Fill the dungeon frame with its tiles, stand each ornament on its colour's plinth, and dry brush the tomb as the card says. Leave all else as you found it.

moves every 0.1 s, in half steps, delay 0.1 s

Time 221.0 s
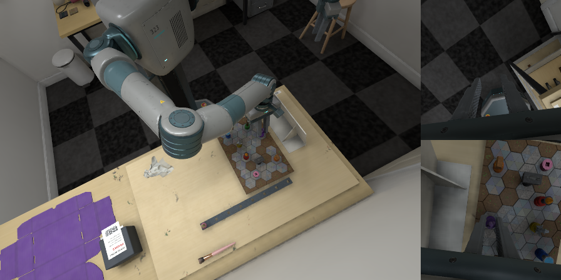C566 R532703338508598481409500459020e469604297 L606685454500600499501499400042e561605527

R497500500
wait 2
R497502500500502500500
R496506498
R496510498
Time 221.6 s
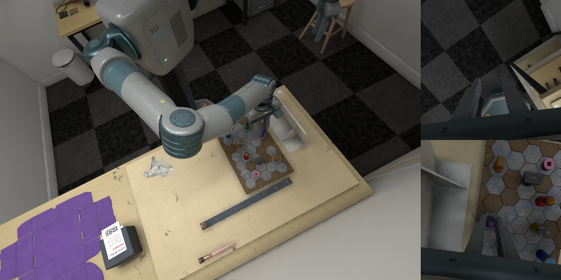C566 R532703338509598481409500459020e469604297 L606685454500600499501499400042e561604527

R496514498
R497516500
R497518500
hold
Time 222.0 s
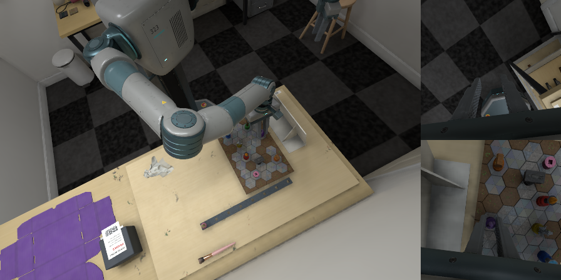C566 R532706338508598481409500459020e469605297 L606685454500600499501499400042e561604527

R497506500
hold
hold
R497502500500500500515
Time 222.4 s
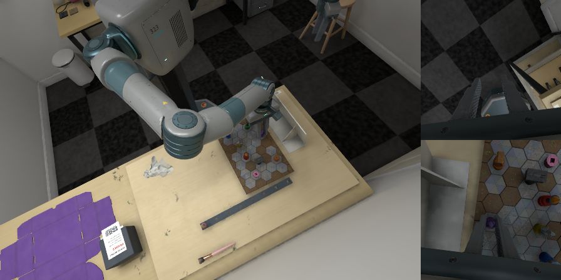C566 R532707338508598481409500459020e469606297 L606685454500600499501499400042e561604527

R497502500500500500511
hold
hold
R497484500
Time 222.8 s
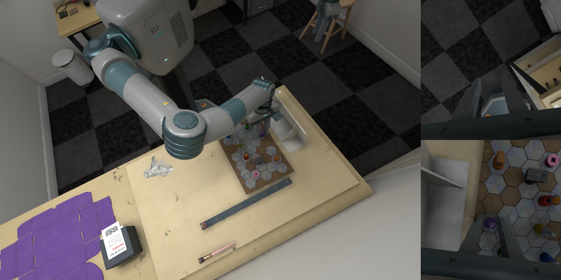C566 R532708338508598481409500459031e470607297 L606686454500600499501499400042e561604527

R497464500
R495438494
R488414487
R471412464500500500505
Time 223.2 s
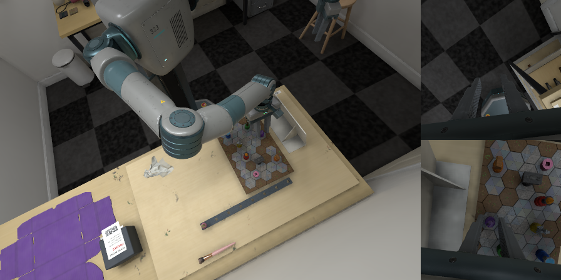C566 R532702337508598481409500459031e469604297 L606685454500600499501499400042e561604527

R450430432
R427460399e402466433
R412482377
R404494368
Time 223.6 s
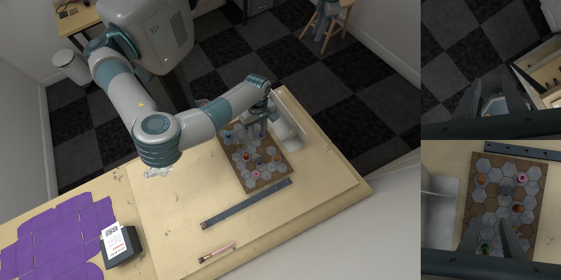C566 R524691326509598481409500459036e458595289 L606686454500600499501499400042e561604527

R403496364500498500500
R400498364e365504440
R401498362e362502449
R400500364e363504459
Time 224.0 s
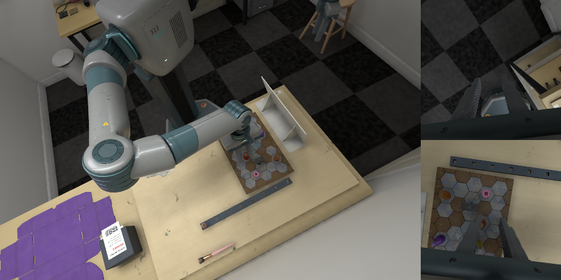C566 R508690302509598481409501458036e435595277 L606685454500600499501499400042e561605527

R401500362e365508467
R403500364e366514474
R401498362499500501500e375514483
R401498362e381512490
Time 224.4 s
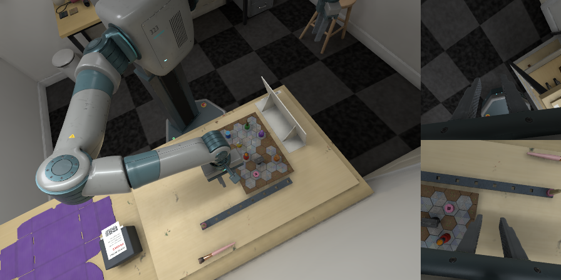C566 R492690279509598482409501458036e411595270 L606685454500600499501499400042e561605527

R403498364499498501500
R408500372
R417506385
R431516406
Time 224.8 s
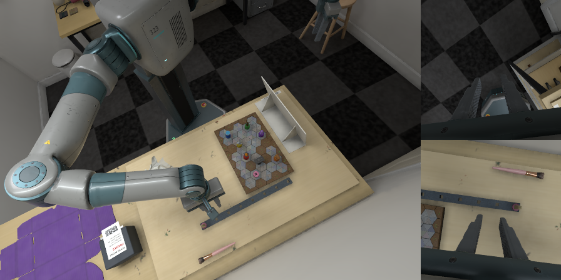C566 R476691257509598482410500457036e390598269 L606685454500600499501499400042e561605527

R446530427
R462542448
R474554464e496520498
R481564477e506522497
